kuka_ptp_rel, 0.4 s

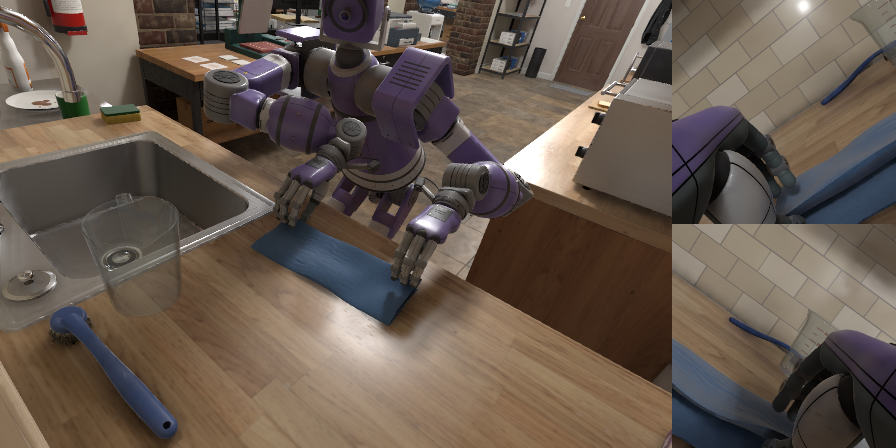R joints 118 -8 -100 113 -160 111 -72, 443 173 37, 51 6 -86, 85 9 51, 24, tips 15 27 124, 21 66 125, 4 67 125, -12 67 122. L joints -8 44 50 140 46 -50 20, 415 405 36, 51 5 -86, -86 -9 -51, 25, tips 15 -27 124, 21 -67 125, 4 -66 125, -12 -67 121. Torso joints 361. Camera 912 606 472, -67 -48 -56, -64 76 11

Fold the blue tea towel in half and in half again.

R: PTP_REL {A1 -0.59, A2 0.56, A3 4.43, A4 0.54, A5 6.26, A6 0.14, A7 -2.20}
R: GRIP(24.0)
L: PTP_REL {A1 -1.70, A2 3.80, A3 4.19, A4 0.94, A5 5.19, A6 -7.70, A7 1.67}
L: GRIP(24.6)
